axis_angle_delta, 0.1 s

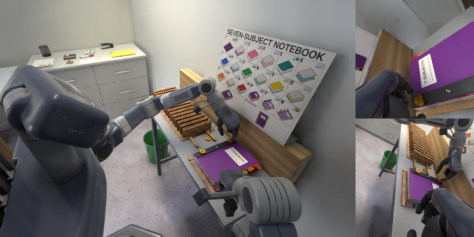R 368 -148 115, 0 0 -100, 46 89 0, 19, tips 17 24 106, 17 70 108, 6 44 74, -10 41 66, -21 39 60. L 586 85 75, 16 5 -99, -29 96 0, 20, tips 15 -23 124, 15 -71 126, 6 -44 74, -10 -40 66, -22 -39 59. Base. Camera 133 -320 594, 37 71 -60, 88 -47 -1

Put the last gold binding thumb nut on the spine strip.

right position: 0.0 0.0 0.0; gripper: 1.8; thumb: 0.0 0.0 0.0; index: 0.0 0.0 0.0; middle: 0.0 0.0 0.0; little: 0.0 0.0 0.0
left position: -1.4 3.6 0.1; rotation: -0.18 0.90 -0.40 4.9; gripper: 2.0; thumb: 0.0 0.0 0.0; index: 0.0 0.0 0.0; middle: 0.0 0.0 0.0; ring: 0.0 0.0 0.0; little: 0.0 0.0 0.0
